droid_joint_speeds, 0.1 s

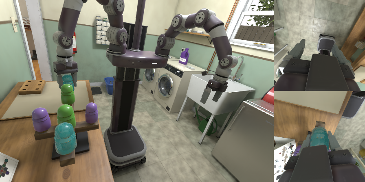R joints 61 15 43 100 1 22 95, 221 -477 1027, 1 0 -100, -38 92 0, 56. L joints 8 35 32 71 0 42 -8, 515 251 1039, 0 0 -100, 0 -100 0, 94. Torso joints 859. Base. Camera 896 -428 1351, -79 42 -45, 40 91 15

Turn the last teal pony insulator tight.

[0.01, -0.01, -0.01, 0.03, 0.01, -0.04, 2.17, 0.51, 0.00, 0.00, 0.00, 0.00, 0.00, 0.00, 0.00, 0.00, 0.000, 0.000, 0.000, 0.00]
